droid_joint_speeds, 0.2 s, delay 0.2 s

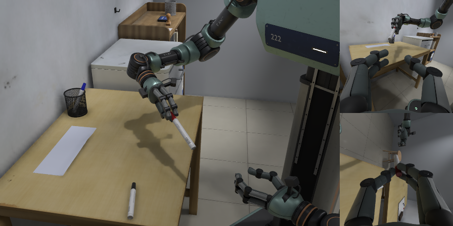R joints -8 41 105 -71 78 106, 401 -197 203, 8 93 -35, 16 34 93, 2, tips 0 -9 145, 12 9 146, -12 11 147. L joints -13 13 91 106 -84 -11, 359 80 138, 10 -99 5, -99 -10 2, 34, tips 0 26 145, 12 -25 147, -12 -25 146. Torso joints 703. Camera 894 516 690, -50 -72 -48, -82 57 0

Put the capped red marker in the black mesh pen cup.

[0.52, 0.29, -0.37, -0.35, 0.31, 0.84, 1.00, 0.000, 0.000, 0.000, 0.000, 0.000, 0.000, 0.000, 0.000, 0.000, -0.33, 0.28, 0.70, -0.55, 0.58, 0.60, 0.73, 0.000, 0.000, 0.000, 0.000, 0.000, 0.000, 0.000, 0.000, 0.000, 0.000]
